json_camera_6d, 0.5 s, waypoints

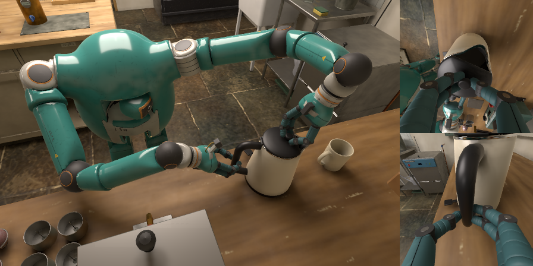R 106 90 784, 80 14 58, 33 72 -62, 15, tips 0 -16 145, 12 18 146, -12 16 146. L 258 11 694, -30 63 72, 35 77 -53, 10, tips 0 14 145, 12 -11 146, -12 -16 147. Camera 1622, 3 -66 -75
{"right": {"position": [0.106, 0.090, 0.784], "rotation": [0.500, -0.686, -0.529, 0.327, 0.715, -0.618], "gripper": 0.015, "thumb": [0.000, -0.016, 0.145], "index": [0.012, 0.018, 0.146], "middle": [-0.012, 0.016, 0.146]}, "left": {"position": [0.258, 0.011, 0.694], "rotation": [0.889, -0.091, 0.449, 0.348, 0.771, -0.533], "gripper": 0.010, "thumb": [0.000, 0.014, 0.145], "index": [0.012, -0.011, 0.146], "middle": [-0.012, -0.016, 0.147]}}

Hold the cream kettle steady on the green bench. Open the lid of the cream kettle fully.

{"right": {"position": [0.106, 0.090, 0.785], "rotation": [0.499, -0.685, -0.531, 0.327, 0.716, -0.617], "gripper": 0.001, "thumb": [0.000, 0.012, 0.129], "index": [0.012, -0.005, 0.136], "middle": [-0.012, -0.006, 0.136]}, "left": {"position": [0.259, 0.005, 0.687], "rotation": [0.907, -0.136, 0.398, 0.355, 0.754, -0.552], "gripper": 0.000, "thumb": [0.000, -0.011, 0.131], "index": [0.012, 0.006, 0.137], "middle": [-0.012, 0.007, 0.136]}}
